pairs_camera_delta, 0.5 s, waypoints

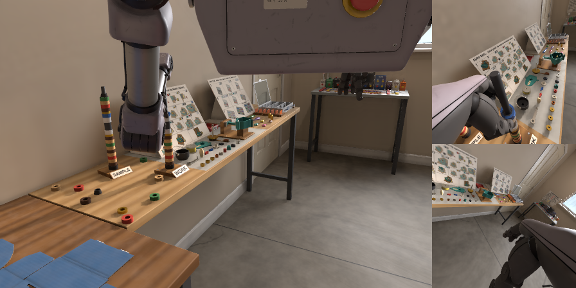R 412 -154 930, 2 95 30, 0 -30 95, 96, tips 15 -12 123, 26 105 124, 5 106 125, -16 106 122, -40 102 103. L -186 -110 1100, 38 84 38, 40 22 -89, 12, tips 15 -27 124, 22 -66 126, 5 -44 72, -11 -40 64, -27 -38 57. Base. Camera 445, -2 -95 -30

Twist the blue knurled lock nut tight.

R: position x=+0 y=+0 z=+0 | L: position x=+0 y=-2 z=+2 rotation rx=+0.8 ry=+20.9 rz=+6.2 grip=-12 thumb thumb_x=+2 thumb_y=-19 thumb_z=-6 index index_x=-2 index_y=+20 index_z=-7 middle middle_x=+0 middle_y=+0 middle_z=-6 ring ring_x=+0 ring_y=+0 ring_z=-6 little little_x=+0 little_y=-1 little_z=-4 | base forward=+0 left=+0 turn_left=+0.0
